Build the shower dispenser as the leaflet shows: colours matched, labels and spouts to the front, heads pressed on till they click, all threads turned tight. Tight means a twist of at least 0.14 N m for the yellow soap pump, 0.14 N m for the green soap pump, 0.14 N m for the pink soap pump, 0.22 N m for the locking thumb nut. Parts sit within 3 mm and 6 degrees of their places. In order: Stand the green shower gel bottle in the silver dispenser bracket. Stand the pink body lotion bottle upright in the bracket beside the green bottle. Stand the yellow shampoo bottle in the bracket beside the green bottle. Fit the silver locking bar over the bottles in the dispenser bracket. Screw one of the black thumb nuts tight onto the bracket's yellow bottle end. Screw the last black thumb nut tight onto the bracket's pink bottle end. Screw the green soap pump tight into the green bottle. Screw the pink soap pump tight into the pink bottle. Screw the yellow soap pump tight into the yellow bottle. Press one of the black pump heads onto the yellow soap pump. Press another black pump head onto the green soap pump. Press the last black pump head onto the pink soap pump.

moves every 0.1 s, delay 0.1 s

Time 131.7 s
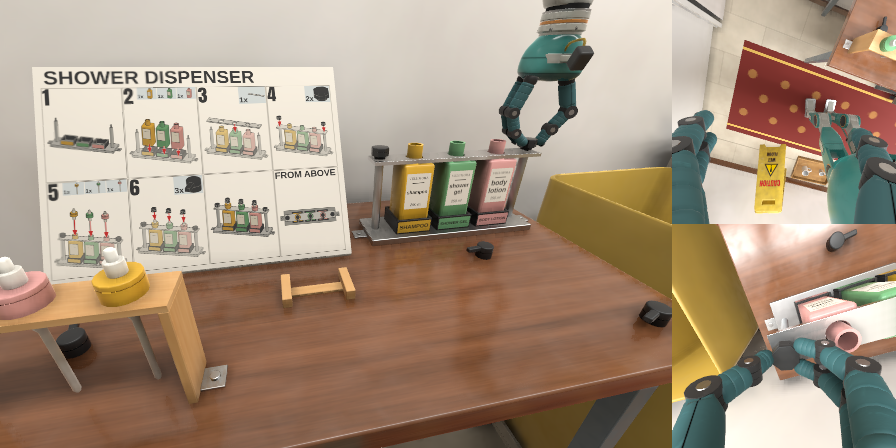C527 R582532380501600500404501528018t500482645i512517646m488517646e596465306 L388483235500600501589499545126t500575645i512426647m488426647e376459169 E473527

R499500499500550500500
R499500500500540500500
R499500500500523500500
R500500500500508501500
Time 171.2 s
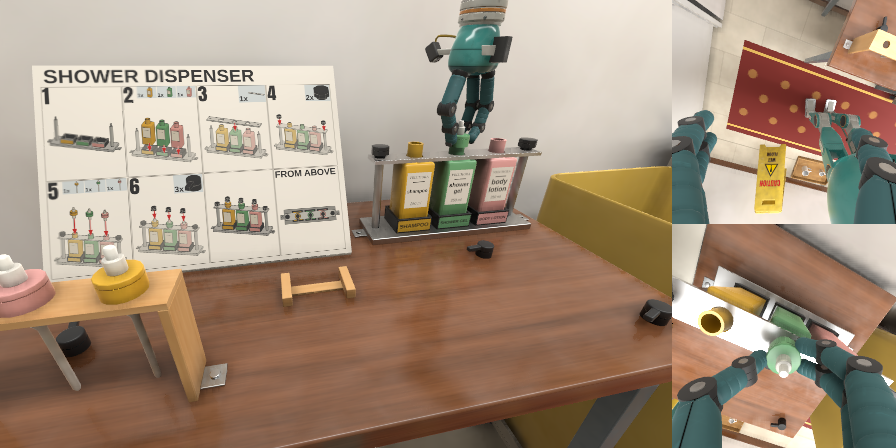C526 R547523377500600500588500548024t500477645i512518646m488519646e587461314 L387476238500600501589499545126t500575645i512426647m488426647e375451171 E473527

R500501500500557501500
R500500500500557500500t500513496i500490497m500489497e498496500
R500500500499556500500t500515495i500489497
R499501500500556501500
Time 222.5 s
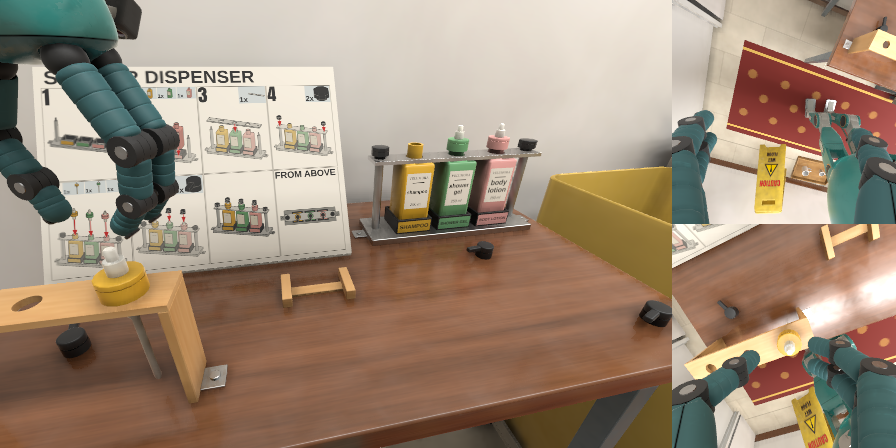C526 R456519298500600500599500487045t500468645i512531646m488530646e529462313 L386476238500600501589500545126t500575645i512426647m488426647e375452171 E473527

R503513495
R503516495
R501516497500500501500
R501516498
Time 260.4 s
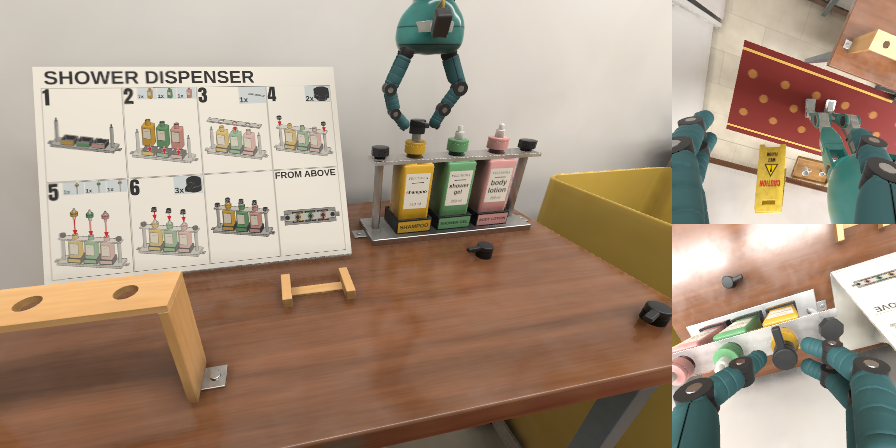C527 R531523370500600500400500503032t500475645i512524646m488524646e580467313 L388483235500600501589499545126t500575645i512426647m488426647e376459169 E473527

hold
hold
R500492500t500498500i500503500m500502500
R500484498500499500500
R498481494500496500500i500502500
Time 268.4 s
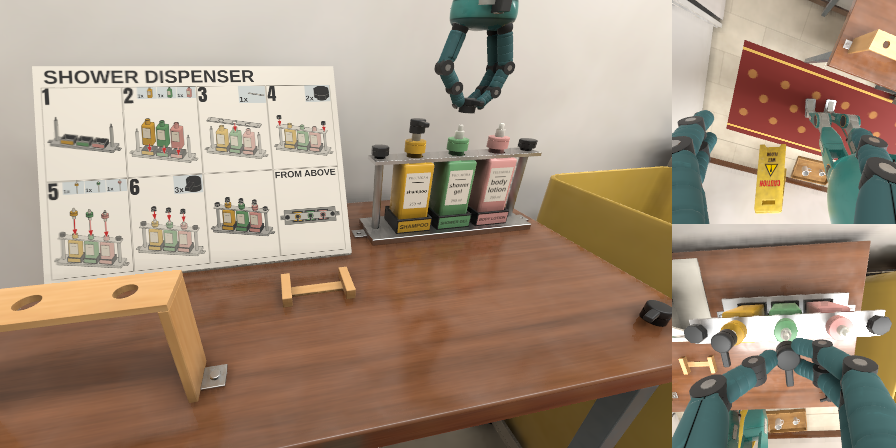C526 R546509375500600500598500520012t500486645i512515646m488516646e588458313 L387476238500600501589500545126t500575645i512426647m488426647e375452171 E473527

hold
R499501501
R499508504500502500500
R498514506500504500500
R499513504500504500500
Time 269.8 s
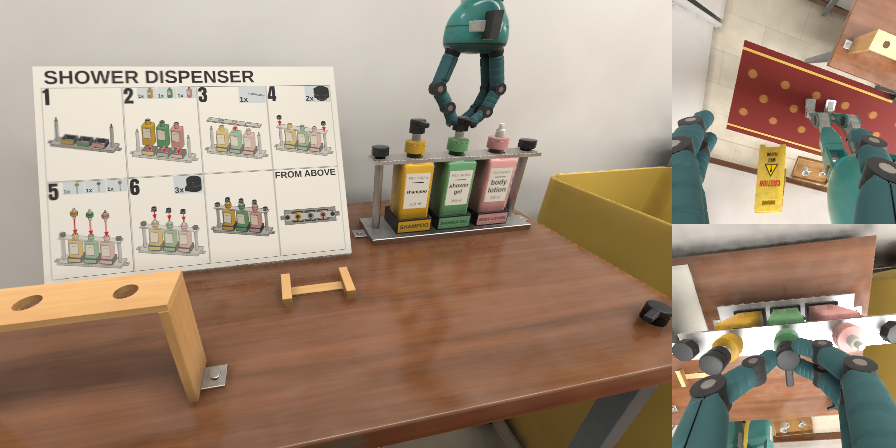C526 R546516377500600500599500516012t500486645i512515646m488516646e586461314 L387476238500600501589500545126t500575645i512426647m488426647e375452171 E473527

R500506500
R500507500
R500508500
R500509500t500525487i500479490m500477490
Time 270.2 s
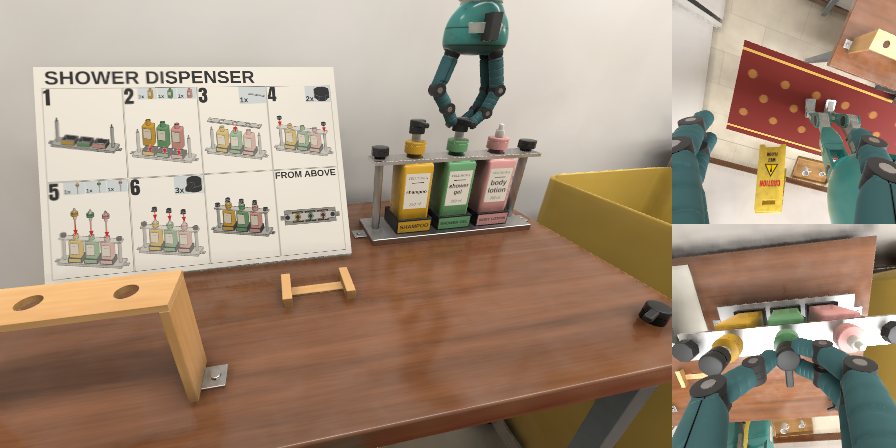C526 R546516377500600501599500516012t500487644i512515646m488516646e586462314 L387476238500600501589499545126t500575645i512426647m488426647e375452172 E473527

R501510500
hold
R500509500
R500507500
R500504500
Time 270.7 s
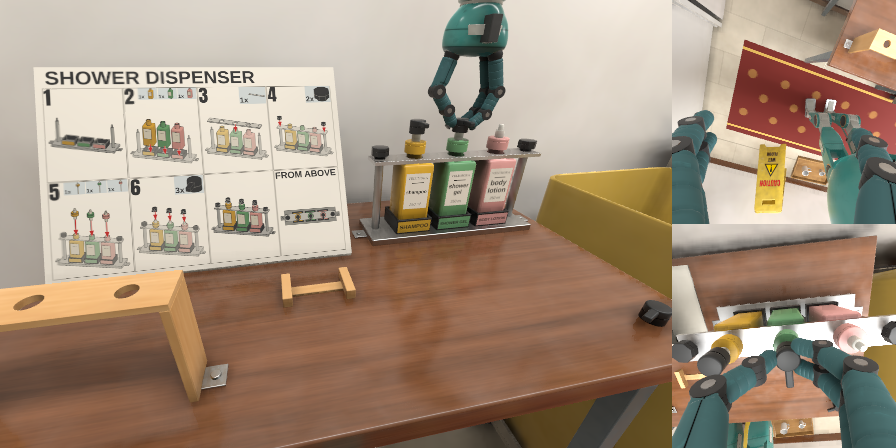C526 R546517377500600501599500516012t500486644i512515645m488516646e586462314 L387476238500600501589499545126t500575645i512426647m488426647e375452172 E473527

R500502500t500527485i500480491m500478491
R500500500
R500498500
R500497500
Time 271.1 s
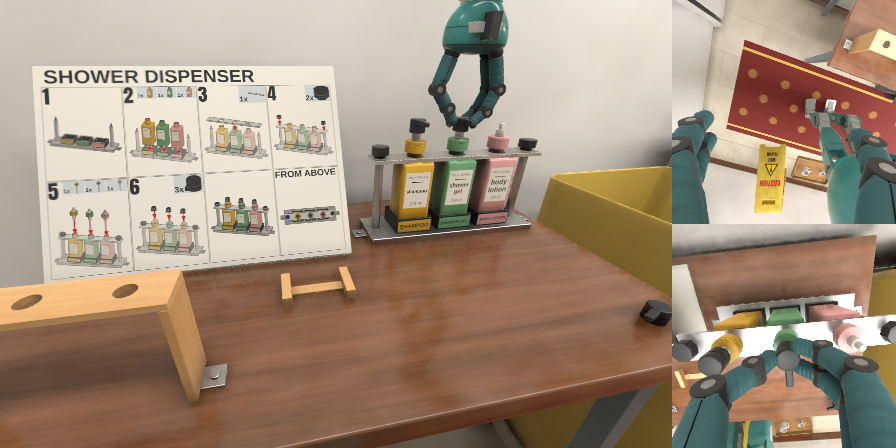C526 R546516377500600500599500516012t500487644i512515646m488516646e586461314 L387476238500600501589500545126t500575645i512426647m488426647e375451171 E473527

R500497500
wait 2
R500499500t500514494i500489496m500488496
Rt500500499i500499500m500499500
R500500500t500499500i500501500m500501500
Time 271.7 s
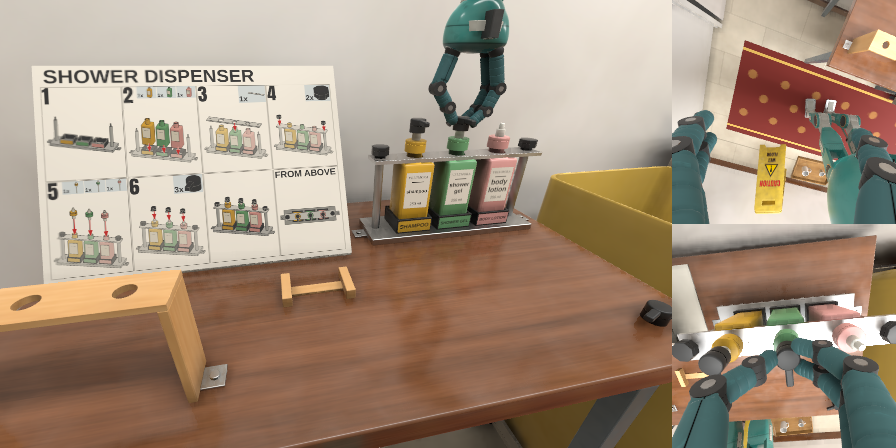C526 R546516377500600500599500516013t500486645i512515646m488517646e586461314 L387475238500600501589500545126t500575645i512426647m488426647e375451171 E473527

Rt500498500i500503500m500503500
Rt500498500i500504500m500504500
Rt500492500i500507500m500507500
Rt500491500i500508500m500507500
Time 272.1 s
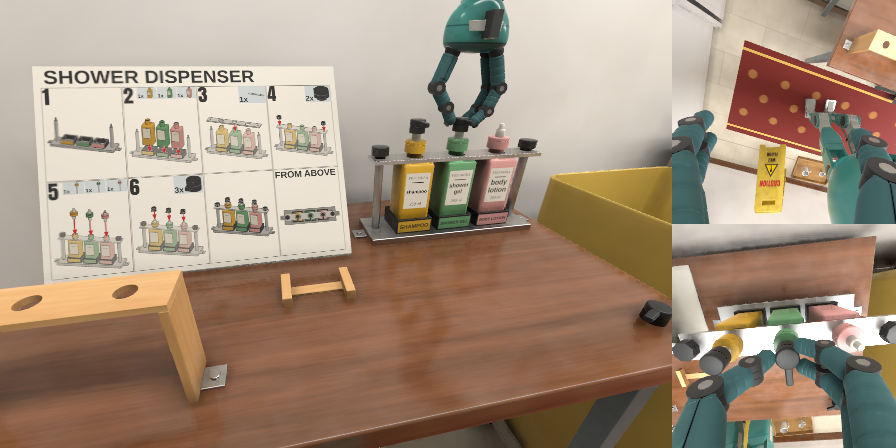C526 R546516377500600500599500516020t500483645i512519646m488520647e586461314 L387476238500600501589500545126t500575645i512426647m488426647e375452171 E473527

Rt500493500i500505500m500503500
hold
R500502499
hold
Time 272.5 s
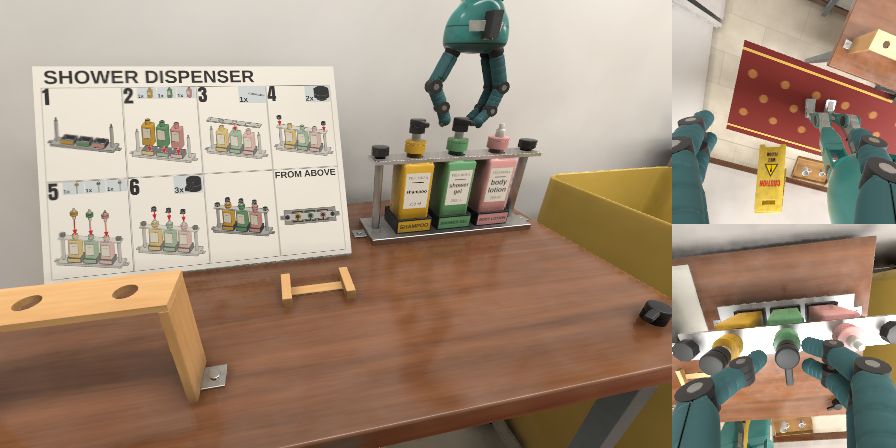C526 R546516377500600500599500516033t500475645i512525646m488525647e586461314 L387476238500600501589499545126t500575645i512426647m488426647e375452171 E473527

hold
hold
R501490500t500498500i500502500m500502500
R501481499
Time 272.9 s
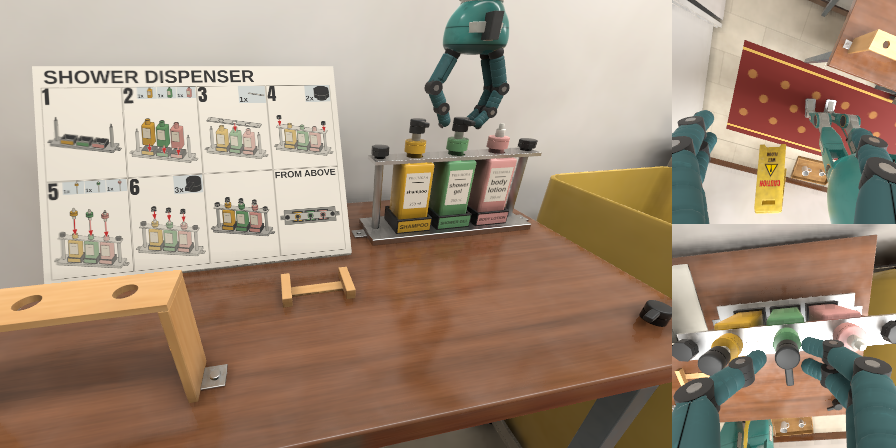C526 R546515377500600500599500516033t500474645i512525646m488525647e586461314 L387476238500600501589500545126t500575645i512426647m488426647e375452171 E473527

R503477495500502500500
R507481489499506500500
R515487480500513500500
R523496471500518500500
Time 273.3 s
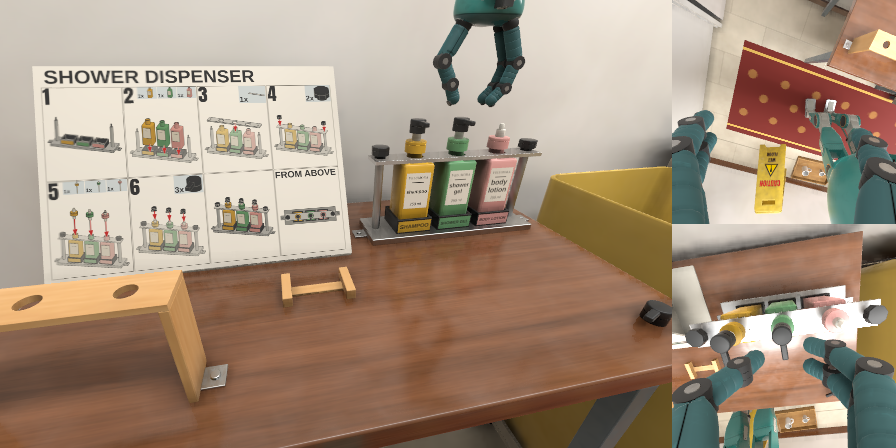C526 R549506372500600500600500506036t500473645i512526646m488526647e592457311 L386476238500600501589499545126t500575645i512426647m488426647e375452171 E473527

R530509462499523500500
R533519457499526500500
R533525455500526500500
R532529456500526501500
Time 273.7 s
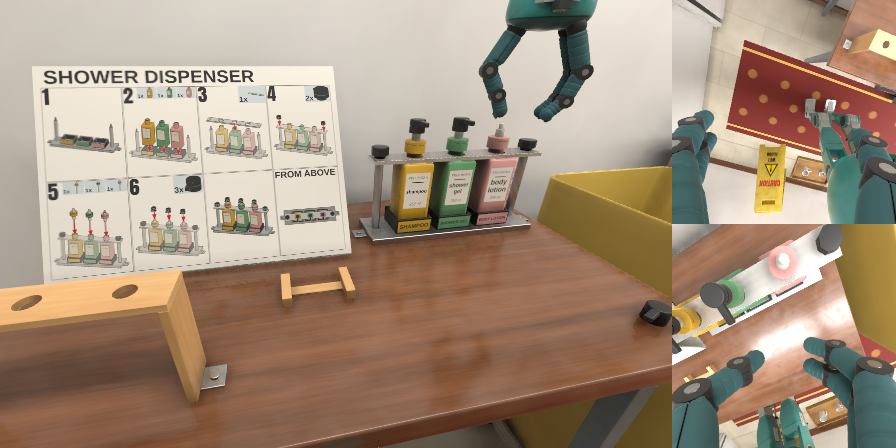C526 R563513355501600501595500470036t500473645i512526646m488526647e612454298 L387476238500600501589499545126t500575645i512426647m488426647e375452171 E473527

R531532458499525501500
R531534459499525500500
R530535459499525500500
R529536460499524501500
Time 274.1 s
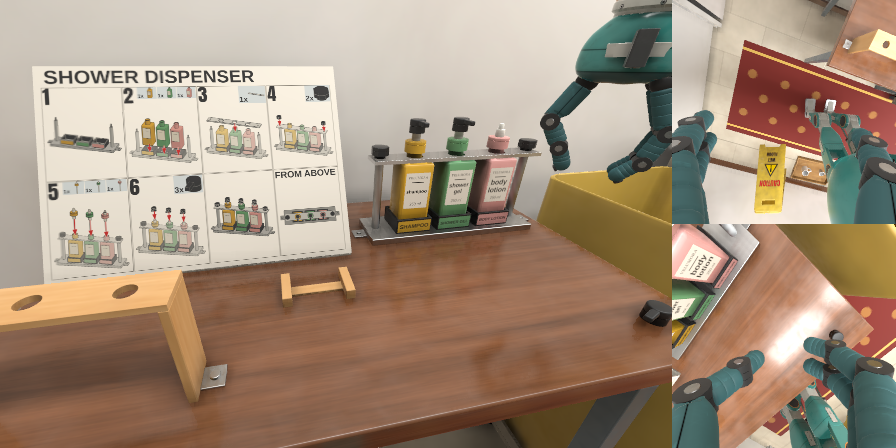C526 R577528336501600500577500436037t500473645i512526646m488526647e624446282 L386476238500600501589499545126t500575645i512426647m488426647e375452171 E473527

R527535463499522501500
R525535467500520500500
R521532473500516500500
R515526480500512500500
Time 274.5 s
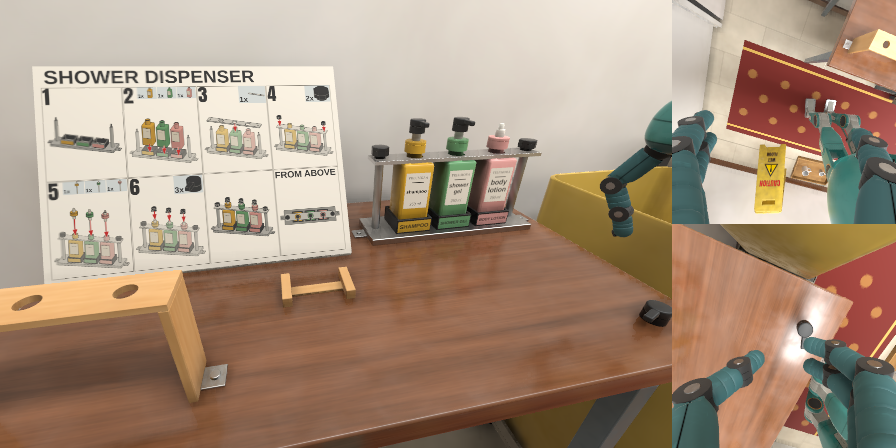C526 R588543322500600500555500416037t500473645i512526646m488526647e627441274 L387476238500600501589499545126t500575645i512426647m488426647e375452171 E473527

R509518489500506500500
R504512495
R501506499
hold
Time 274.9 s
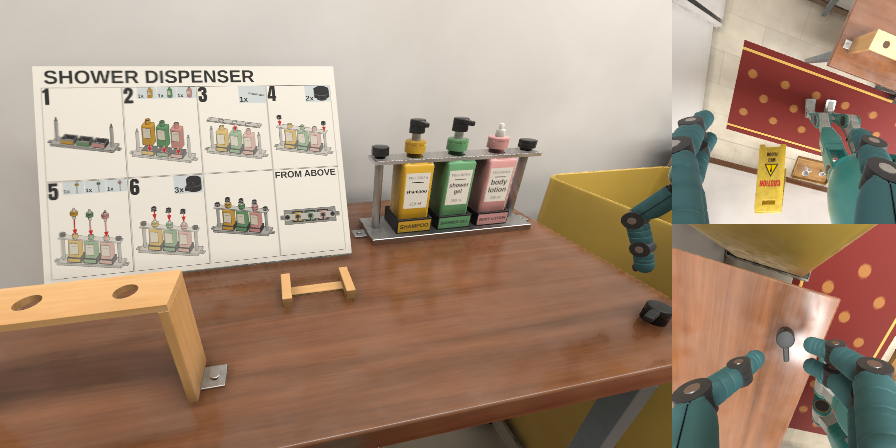C526 R590548318500600500550500414037t500473645i512526646m488526647e627441274 L387476238500600501589500545126t500575645i512426647m488426647e375452171 E473527

R500500501500500500500
R500500500
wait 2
R500499500
hold
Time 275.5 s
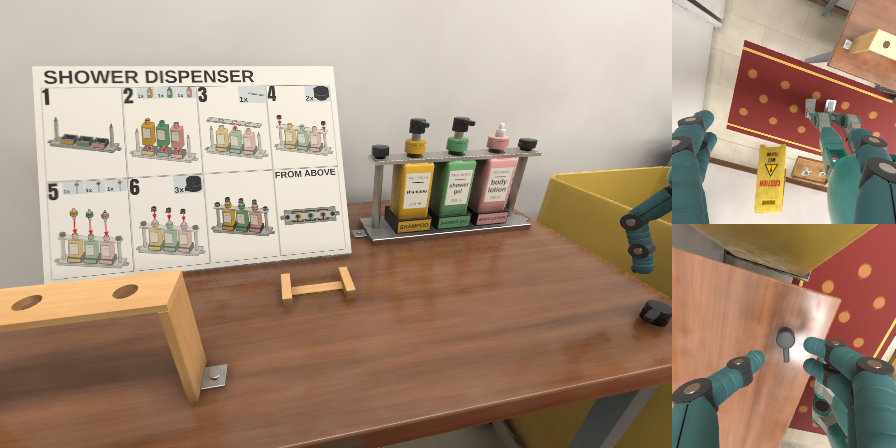C526 R590548318500600500550500414037t500473645i512526646m488526647e627441274 L387476238500600501589500545126t500575645i512426647m488426647e375452171 E473527

hold
hold
R501509501
R501519502
R501521501
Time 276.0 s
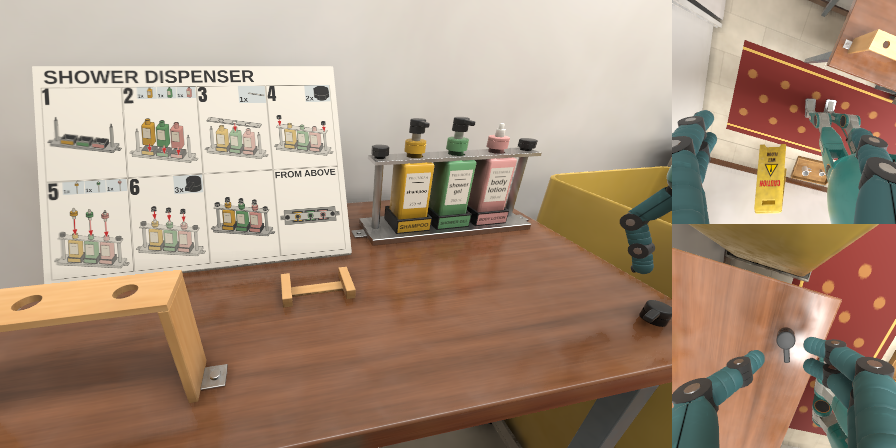C526 R590551319500600500550500414037t500473645i512526646m488526647e627444276 L386476238500600501589499545126t500575645i512426647m488426647e375452171 E473527

R501517501
R500513500500501500500
R500509500
R500505500
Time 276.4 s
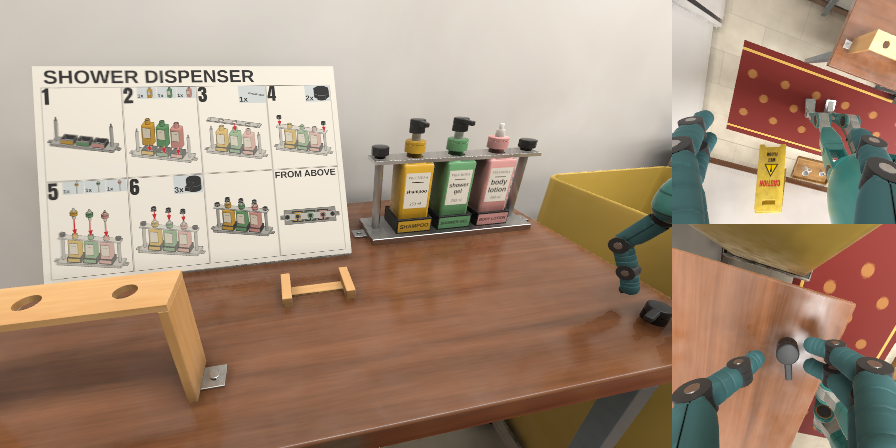C526 R590558319500600500550500413037t500473645i512526646m488526647e627447279 L387476238500600501589499545126t500575645i512426647m488426647e375452171 E473527

hold
hold
hold
Rt500504500i500496500m500495500
hold
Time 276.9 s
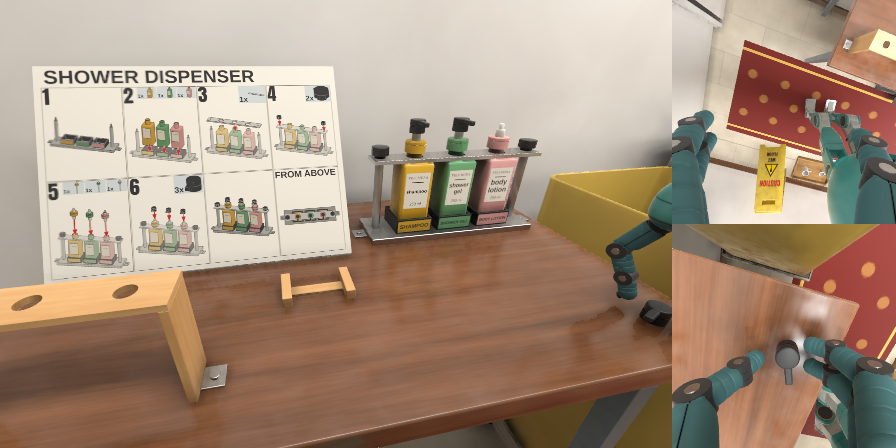C526 R590559319500600500549500413035t500473645i512526646m488526647e627448279 L387476238500600501589500545126t500575645i512426647m488426647e375452171 E473527

Rt500504500i500496500m500495500
Rt500504500i500496500m500495500
Rt500504500i500496500m500495500
Rt500504500i500496500m500495500
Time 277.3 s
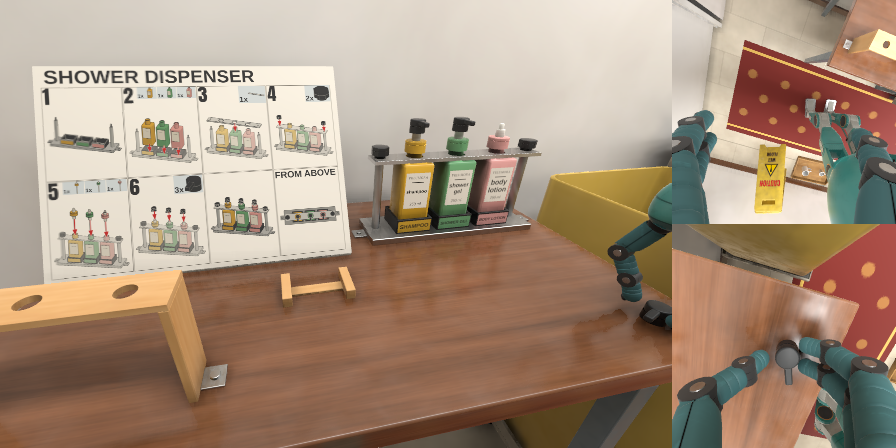C526 R590559319500600500549500413024t500479645i512521646m488519647e627448279 L387476238500600501589500545126t500575645i512426647m488426647e375452171 E473527

Rt500504500i500496500m500495500
Rt500504500i500496500m500495500
Rt500504500i500496500m500495500
Rt500499500i500496500m500499499
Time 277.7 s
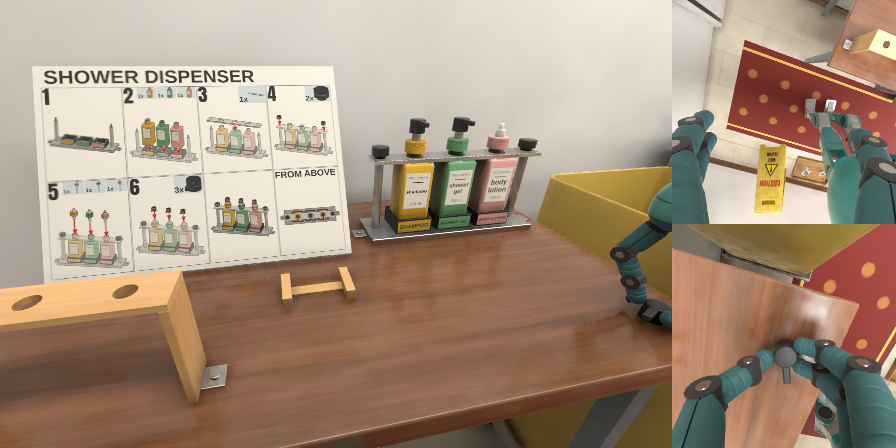C526 R590559319500600500549500413016t500482645i512517646m488515647e627448279 L387476238500600501589500545126t500575645i512426647m488426647e375452171 E473527

Rt500501500i500499500m500498499
Rt500511495i500493497m500491496
Rt500522490i500486494m500483493
Ri500486494
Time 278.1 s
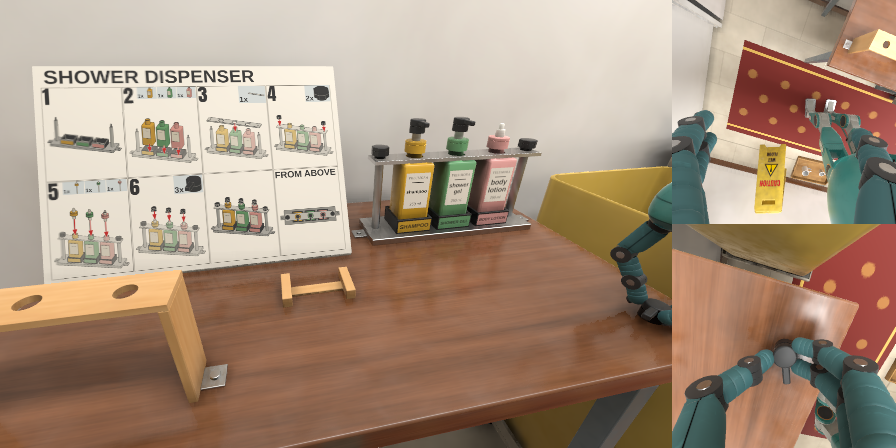C526 R590559319500600500549500413013t500484644i512515646m488513646e627448279 L387476238500600501589500545126t500575645i512426647m488426647e375452171 E473527

R500495500i500486494
R500487500t500518492i500485494
R498478504500497500500
R495471511500492500500
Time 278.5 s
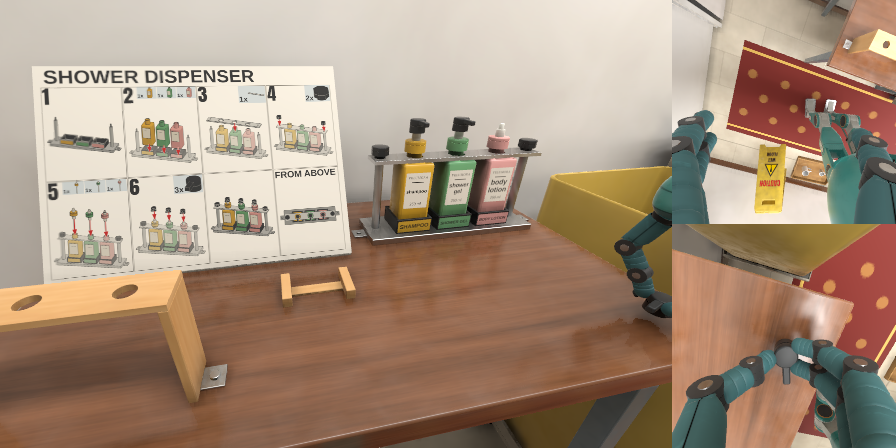C526 R590553320500600500551500414012t500485644i512515646m488513646e627445277 L387476238500600501589500545126t500575645i512426647m488426647e375452171 E473527

R490466522500486500500
R486461534500479500500
R483459541500475500500
R481460544500473500500
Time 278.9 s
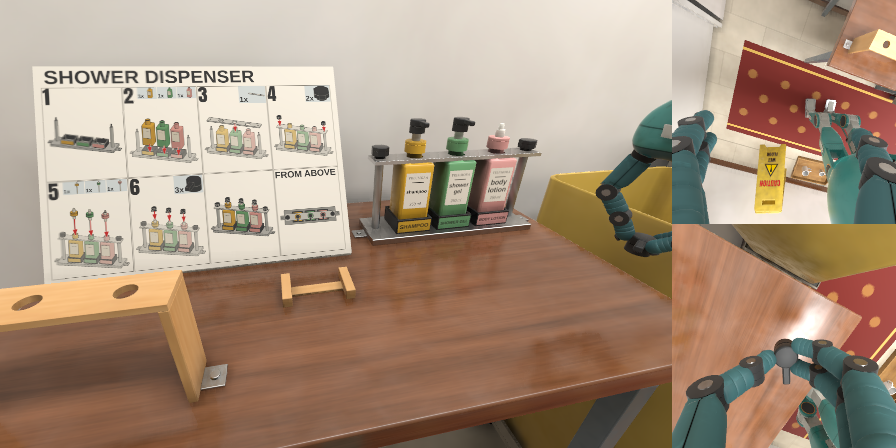C526 R585537333500600500573500432012t500485644i512515646m488513646e626445279 L387476238500600501589500545126t500575645i512426647m488426647e375452171 E473527

R480462546500473499500t500521490i500483493m500483493e486515527
R480464547500472499500t500523488i500481491m500481491
R479465547500471500500t500526486i500479490m500479490
R480467547501471500500t500523489i500481492m500481492
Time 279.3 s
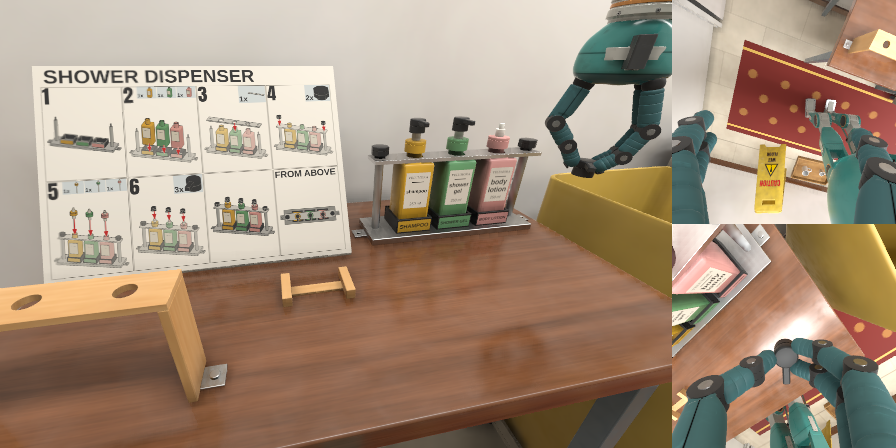C526 R576521353500600499595500468012t500485644i512515646m488513646e618452292 L386476238500600501589500545126t500575645i512426647m488426647e375451171 E473527

R480469548501472500500t500525486i500479490m500479490
R480471547501472499500
R482478541501475499500
R486487532501480500500t500525487
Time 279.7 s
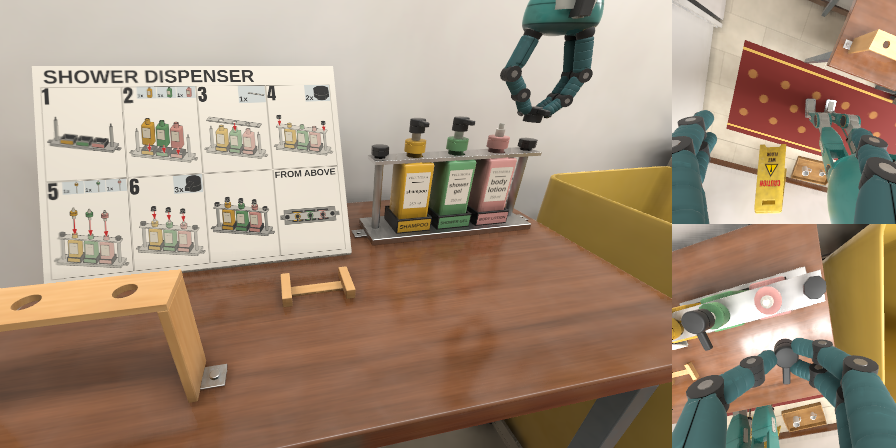C526 R567509373500600500600500508011t500485644i512515646m488513646e601457306 L386476238500600501589500545126t500575645i512426647m488426647e375451171 E473527

R491495522501487500500
R496502512t500523489i500481492m500481492
R499504505t500517493i500485494m500485494
R500503502
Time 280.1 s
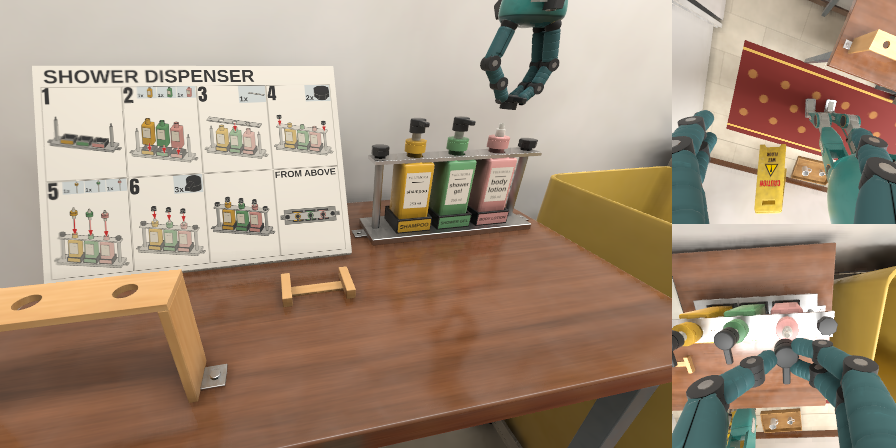C526 R564508379500600500598500520012t500485644i512515646m488513646e594458310 L387476238500600501589500545126t500575645i512426647m488426647e375451171 E473527

hold
Rt500518492
hold
R501504501500499500500
R502512504500497499500
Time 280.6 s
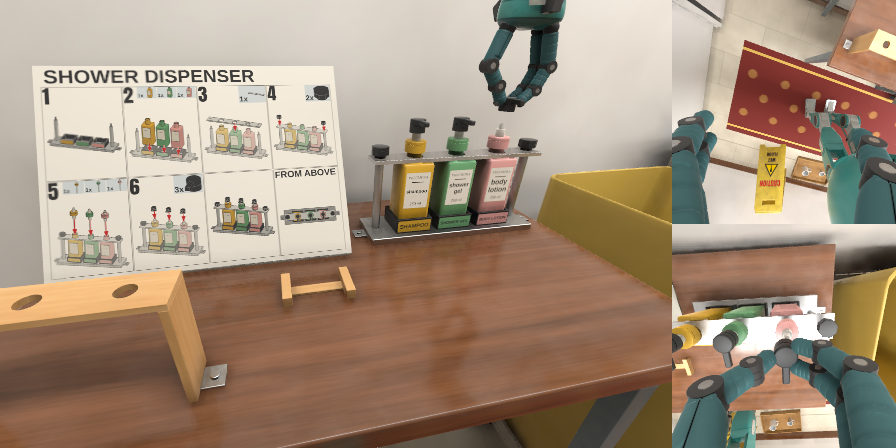C526 R564508379500600500598500519012t500484645i512515646m488513646e594458311 L387476238500600501589499545126t500575645i512426647m488426647e375451171 E473527

R502514505
R500509502499499500500
R500505500
R500506500
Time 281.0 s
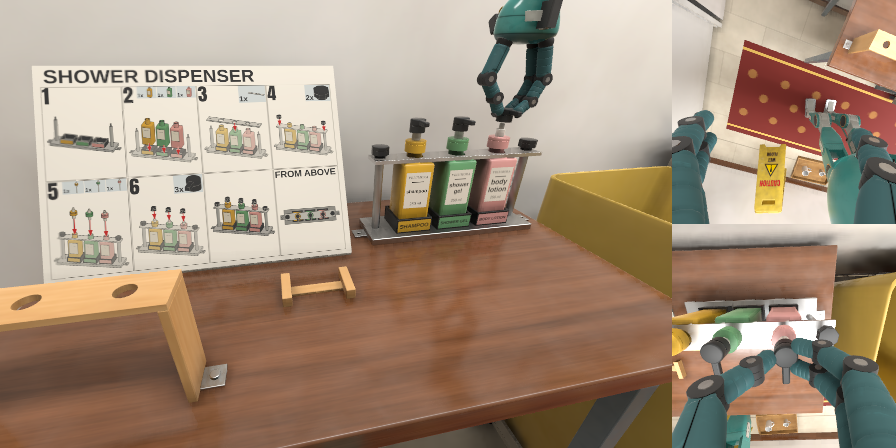C526 R565513381500600500598500522012t500484645i512515646m488513646e593460311 L387476238500600501589500545126t500575645i512426647m488426647e375451171 E473527

R500506500
R500505500
R500503500
hold
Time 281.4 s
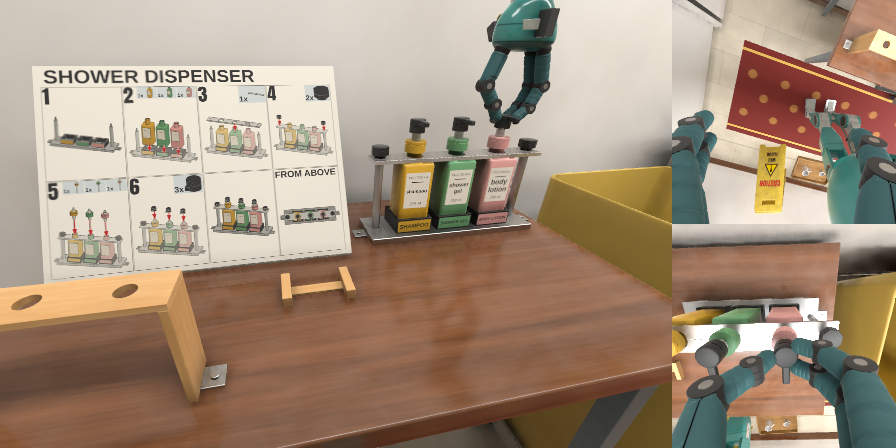C526 R565515381500600500598500522012t500484645i512515646m488513646e593461311 L387476238500600501589500545126t500575645i512426647m488426647e375451171 E473527

hold
R500504500t500522489i500482492m500482493
R500506500t500525487i500480491m500480491
R500507500t500526486i500479490
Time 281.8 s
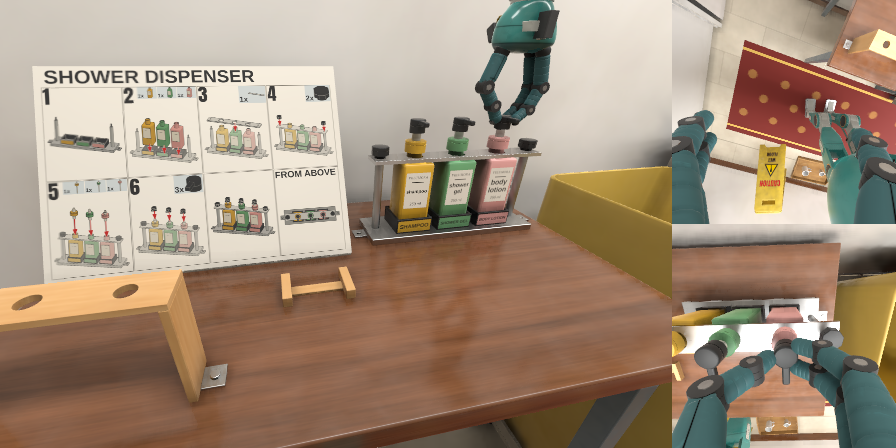C526 R565516381500600500598500522012t500485644i512515646m488512646e593461311 L387476238500600501589499545126t500575645i512426647m488426647e375451171 E473527

R501508500
R501509501m500480491
R501510501
hold
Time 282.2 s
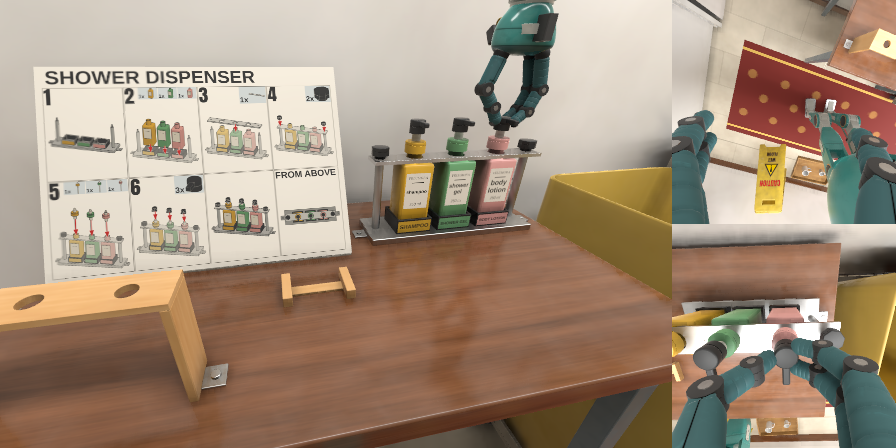C526 R565516381500600500598500522011t500485644i512515645m488512646e593461312 L386476238500600501589499545126t500575645i512426647m488426647e375452172 E473527

R501509500i500480491m500479490
R501506500
R501504500
R501501500
R501499500
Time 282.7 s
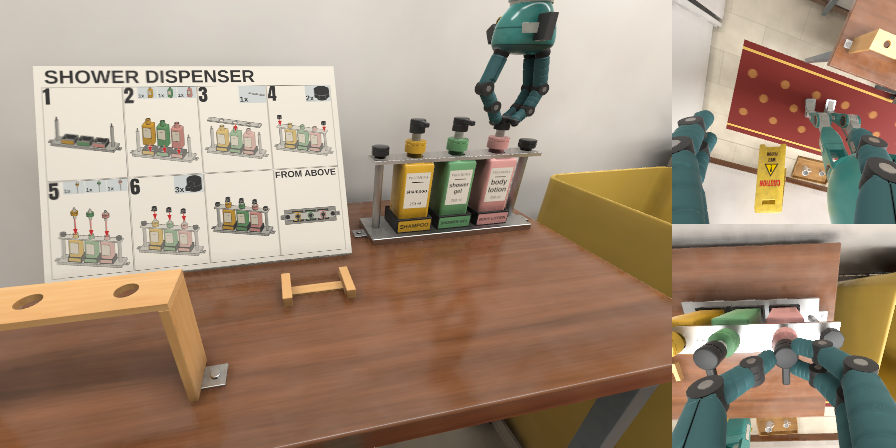C526 R565516381500600500598500522011t500485644i512515645m488512646e593461312 L386476238500600501589499545126t500575645i512426647m488426647e375452172 E473527

R500498500
R500497500
R500497500t500521490i500484494m500483493
Rt500519491i500485494m500484493
Rt500522489i500483493m500482492
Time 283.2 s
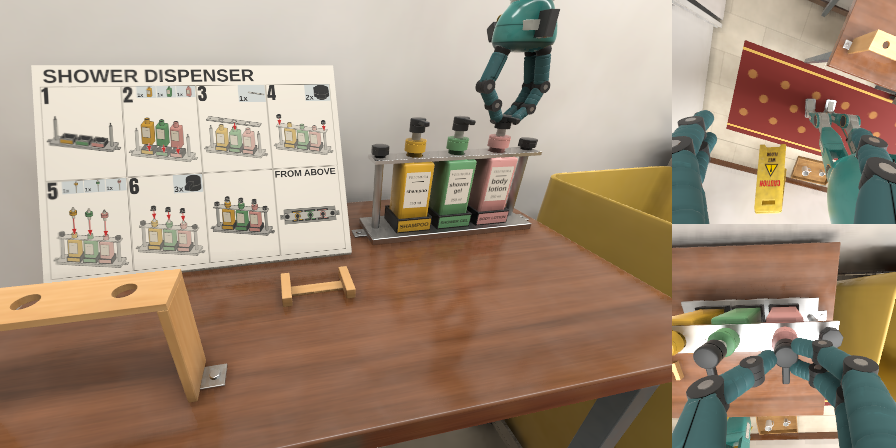C526 R565515380500600499598500522012t500485644i512515646m488512646e593461311 L387475238500600501589500545126t500575645i512426647m488426647e375451171 E473527

Rt500525487i500480491m500480490
Rt500520491i500484494m500484493
R500499500t500507497i500495498m500494498
R500500500t500499500i500501500m500501500
Rt500498500i500502500m500502500
Rt500497500i500503500m500503500
Rt500497500i500504500m500504500
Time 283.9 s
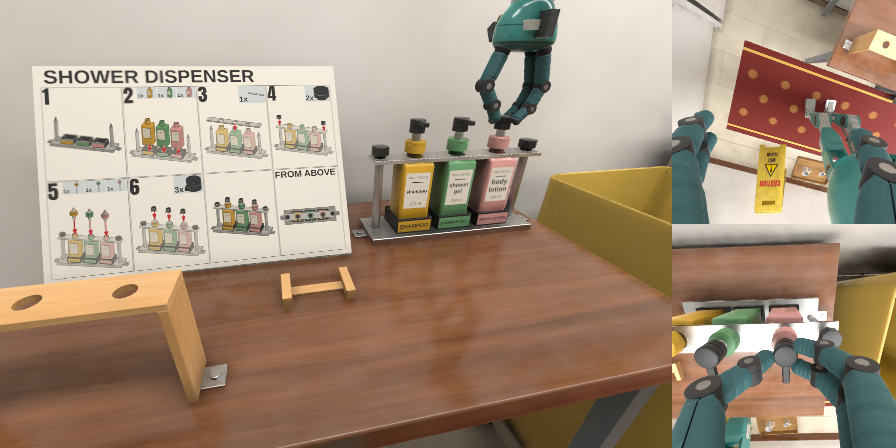C526 R565515381500600500598500522018t500481645i512518646m488515646e593461311 L387476238500600501589500545126t500575645i512426647m488426647e375451171 E473527

Rt500492500i500508500m500510500
Rt500494500i500506500
hold
hold
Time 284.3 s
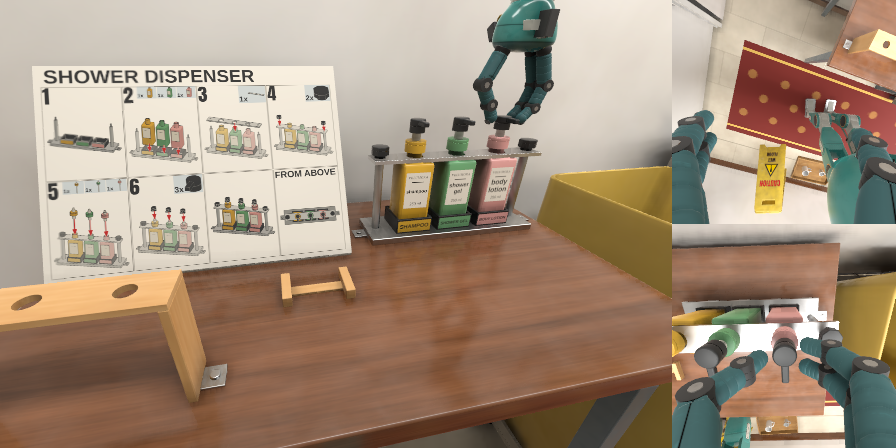C526 R565515381500600500598500522031t500475645i512524646m488524646e593461311 L387476238500600501589499545126t500575645i512426647m488426647e375451171 E473527

R500501500
hold
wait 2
R500491500
R500481499
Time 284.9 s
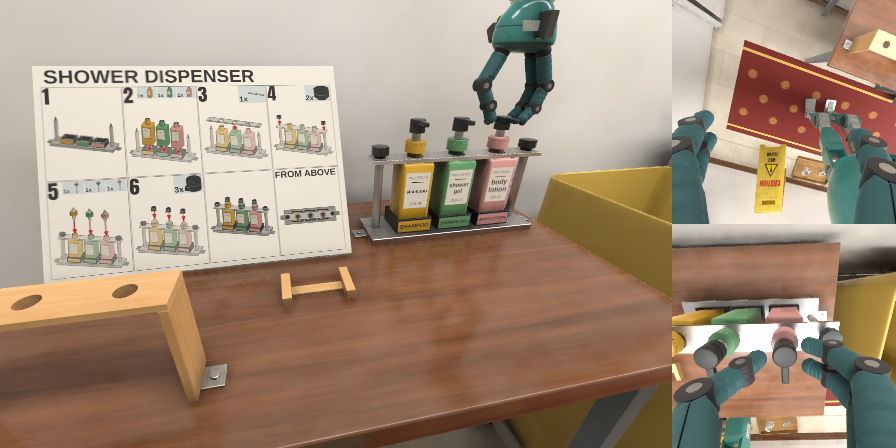C526 R565514381500600499598500522032t500475645i512524646m488525647e593460311 L387476238500600501589500545126t500575645i512426647m488426647e375451171 E473527

R501474495
R502473489
R504468480
R506464472
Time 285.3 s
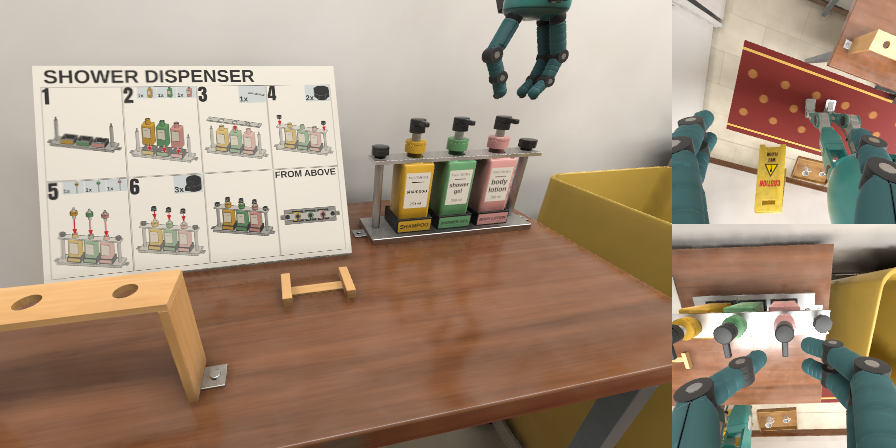C526 R566502376500600500598500522032t500475645i512524646m488525647e597455309 L387476238500600501589500545126t500575645i512426647m488426647e375451171 E473527

R506467471
R505474475
R504481481
R503487487
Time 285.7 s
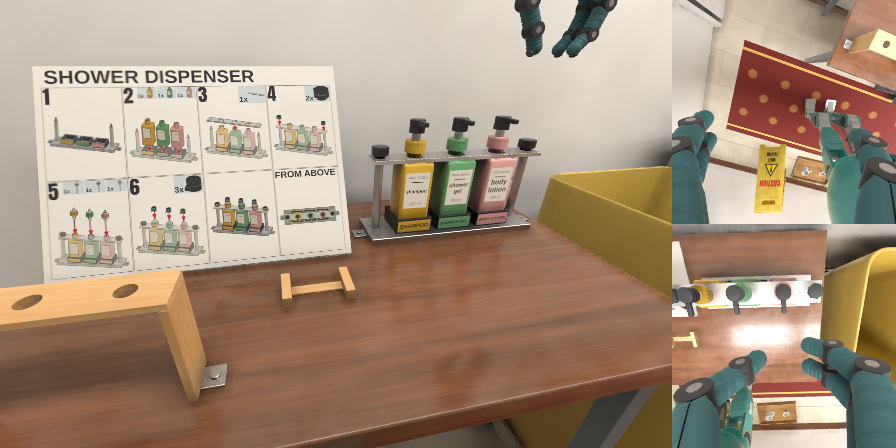C526 R568490365500600500598500522032t500475645i512524646m488525647e605450303 L386476238500600501589499545126t500575645i512426647m488426647e375452171 E473527

R501493493
hold
hold
hold
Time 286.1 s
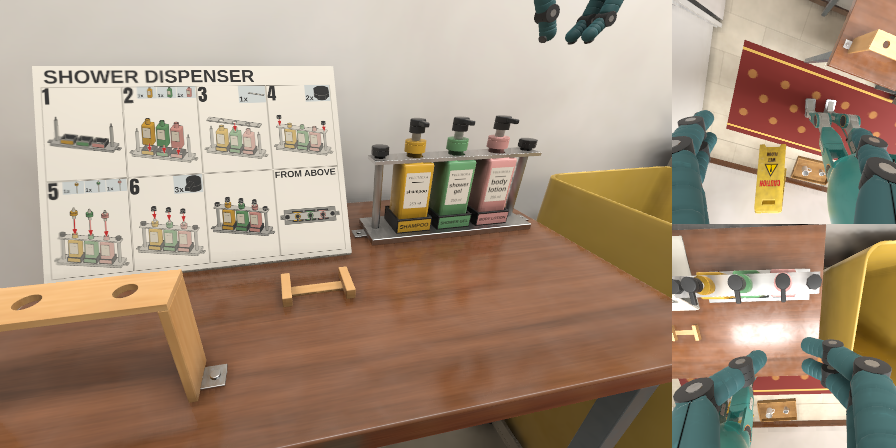C526 R568488363500600500598500522032t500475645i512524646m488525647e606449302 L387476238500600501589499545126t500575645i512426647m488426647e375451171 E473527

hold
hold
hold
hold
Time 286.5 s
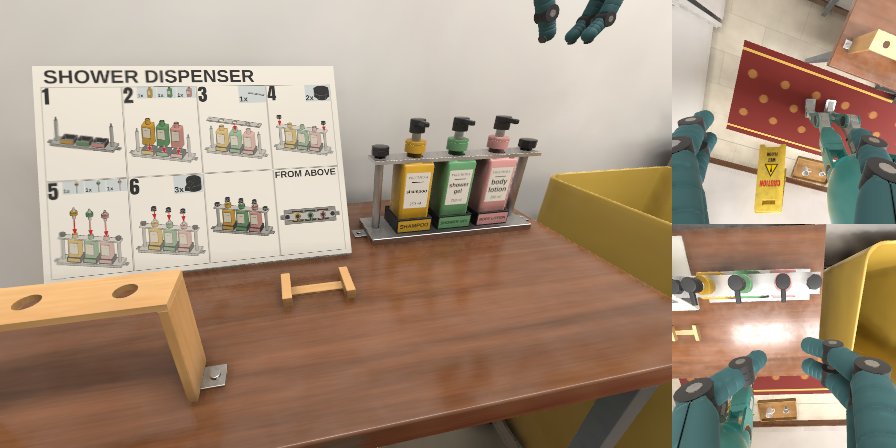C526 R568488363500600500598500522032t500475645i512524646m488525647e606449302 L387476238500600501589500545126t500575645i512426647m488426647e375451171 E473527

hold
hold
hold
hold
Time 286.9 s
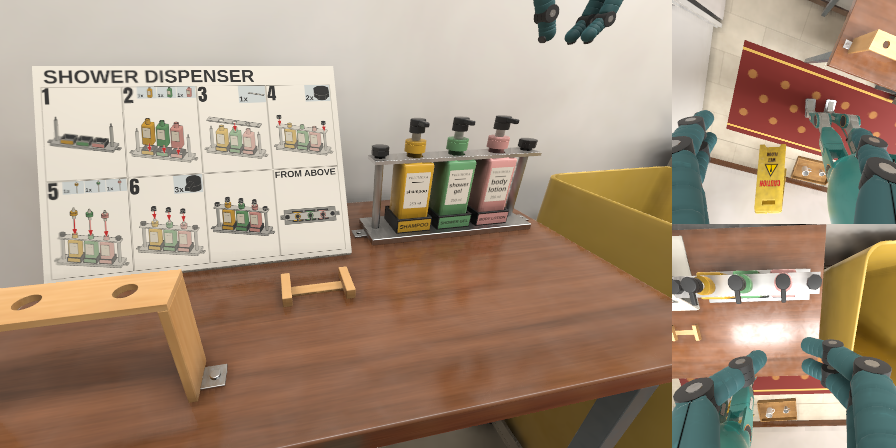C526 R568488363500600500598500522032t500475645i512524646m488525647e606449302 L387476238500600501589500545126t500575645i512426647m488426647e375451171 E473527

done
